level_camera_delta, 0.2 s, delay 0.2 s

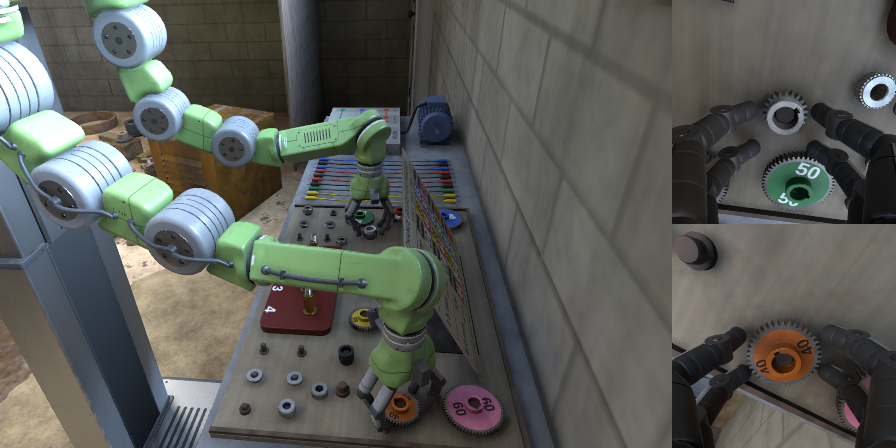R 78 624 464, 0 100 0, 88 0 47, 60, tips 18 -38 147, 18 38 147, -18 38 147, -18 -38 147. L 62 623 985, 0 100 0, -100 0 -6, 41, tips 18 29 146, 18 -28 147, -18 -28 147, -18 28 147. Base. Camera 656, -2 53 85, 100 4 0

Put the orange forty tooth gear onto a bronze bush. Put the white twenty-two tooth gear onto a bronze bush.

R500502499500500500497t500503500i500497500m500497500r500503500 L500502500500500500497t500498500i500503500m500503500r500497500 B500500500
